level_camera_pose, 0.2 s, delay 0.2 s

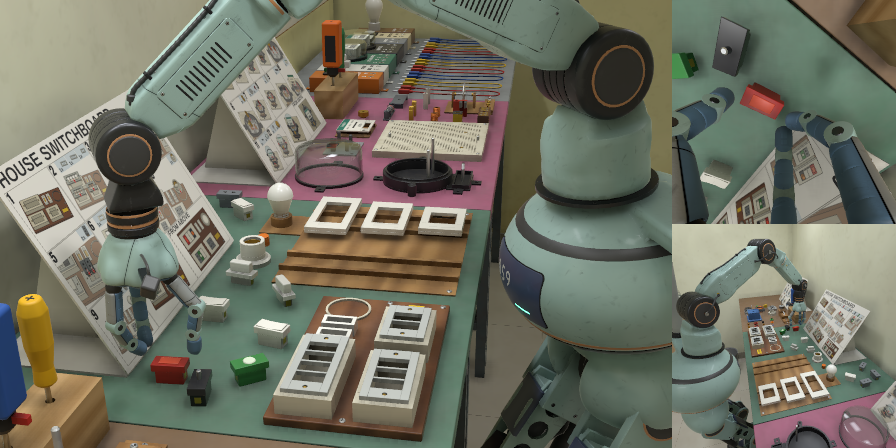R -251 557 963, -1 100 0, -99 -1 16, 37, tips 0 -60 147, 9 5 147, -8 5 147. Base. Camera 611, -1 39 92, 100 3 0
R437639491499600500401499516037t500500500i500500500m500500500 B500500500

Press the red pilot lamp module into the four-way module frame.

R437641491499600500401499515037
